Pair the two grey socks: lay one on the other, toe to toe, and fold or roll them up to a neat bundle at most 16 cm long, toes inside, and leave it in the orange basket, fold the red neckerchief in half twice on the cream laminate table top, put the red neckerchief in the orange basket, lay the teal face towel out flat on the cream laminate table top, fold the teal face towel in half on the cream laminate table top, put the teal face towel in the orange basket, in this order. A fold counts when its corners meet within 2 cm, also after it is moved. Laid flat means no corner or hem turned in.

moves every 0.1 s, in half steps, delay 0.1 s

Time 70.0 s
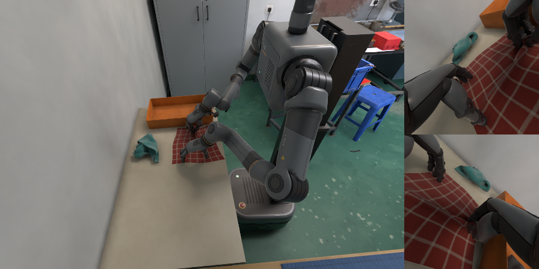C546 R481692445498600499402498481000t517546620i524558625m506556625r487550621e557642525 L483692400498600500600502491096t517511622i529397624m506394624r482397621e554629321

L493504500t500501500i500499500r500497500
L493504500t500498501
L493504500
L493506500m500501501
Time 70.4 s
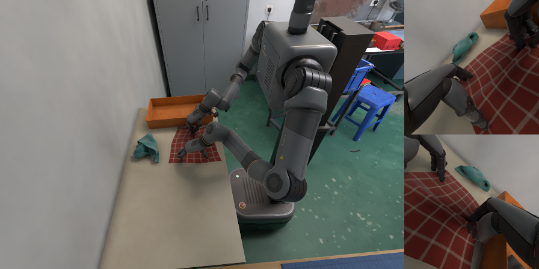C546 R481692445499600499402498481000t517546620i524558625m506556625r487550621e557642525 L481693400498600500600502491096t517514621i529396624m506389624r482393621e553629321

L493508500m500502501
L494508499t500498501m500503501
L496508498m500504501
hold
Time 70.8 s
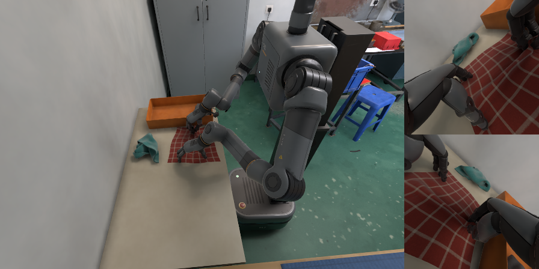C546 R481692445498600499402498481000t517546620i524558625m506556625r487550621e557642525 L480693401498600500600502491096t517514621i529396624m506390624r482393621e553630322

Lt500497501m500504500
hold
hold
L500496500
L502490499m500504501
